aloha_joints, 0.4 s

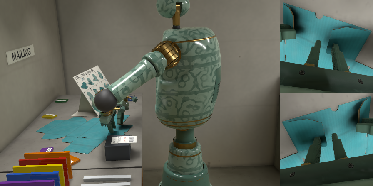R joints 57 26 -87 101 81 -71 94, 370 8 43, 1 41 -91, -1 91 41, 25. L joints 55 45 -85 108 88 -67 79, 370 112 42, -1 -41 -91, -1 91 -41, 25. Torso joints 432. Base. Camera -268 1458 634, 32 -91 -26, -95 -32 -5
[0.967, 0.781, -1.476, 1.886, 1.542, -1.164, 1.378, 0.23, 0.990, 0.446, -1.513, 1.768, 1.406, -1.240, 1.641, 0.23, 0.432, 0.000, 0.000, 0.000]

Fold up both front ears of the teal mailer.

[1.148, 0.790, -1.473, 1.903, 1.727, -1.377, 1.473, 0.46, 1.165, 0.456, -1.502, 1.801, 1.615, -1.429, 1.727, 0.46, 0.433, 0.000, 0.000, 0.000]
